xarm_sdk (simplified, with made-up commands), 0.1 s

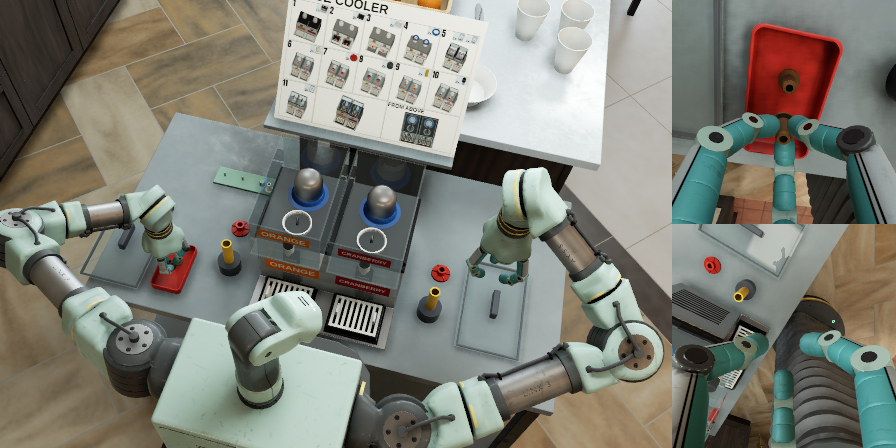R 393 -326 406, 0 -1 -100, -100 0 0, 31, tips 0 -23 147, 20 12 147, -21 12 147. L 415 376 58, 0 0 -100, 66 -75 0, 8, tips 0 12 147, 11 -6 147, -10 -6 146. Base. Camera -300 -156 1512, 54 10 -84, 25 -97 4
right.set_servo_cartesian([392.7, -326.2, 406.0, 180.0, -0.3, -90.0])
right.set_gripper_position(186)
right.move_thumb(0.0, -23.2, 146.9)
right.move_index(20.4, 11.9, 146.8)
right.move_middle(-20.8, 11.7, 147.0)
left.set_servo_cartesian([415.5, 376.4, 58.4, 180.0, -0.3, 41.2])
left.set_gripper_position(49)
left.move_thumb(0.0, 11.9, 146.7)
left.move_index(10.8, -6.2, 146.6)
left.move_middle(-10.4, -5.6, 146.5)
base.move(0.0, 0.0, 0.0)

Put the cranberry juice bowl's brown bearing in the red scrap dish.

right.set_servo_cartesian([392.8, -326.2, 406.0, 180.0, -0.3, -90.0])
right.set_gripper_position(185)
right.move_index(20.1, 11.3, 146.8)
right.move_middle(-20.1, 11.5, 147.0)
left.set_servo_cartesian([415.8, 376.3, 32.3, 179.9, -0.3, 41.7])
left.set_gripper_position(0)
left.move_thumb(0.0, 6.4, 144.3)
left.move_index(4.4, -2.3, 143.3)
left.move_middle(-3.4, -1.7, 143.4)
base.move(0.1, 0.0, 0.0)
